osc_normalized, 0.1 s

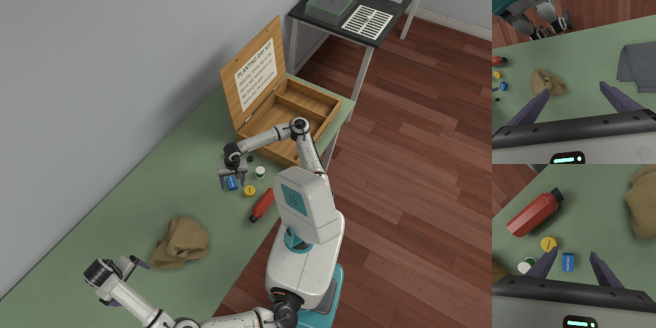R 447 -301 132, 2 1 -100, 84 55 2, 82. L 552 313 339, -4 -21 -98, 19 96 -22, 128. Base. Camera 49 551 1621, 21 -54 -81, -93 -36 0

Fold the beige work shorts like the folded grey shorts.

[0.054, 0.051, 0.037, 0.006, -0.004, -0.109, -0.28, 0.000, 0.000, 0.000, 0.000, 0.000, 0.000, -1.00, 0.000, 0.000, 0.000]
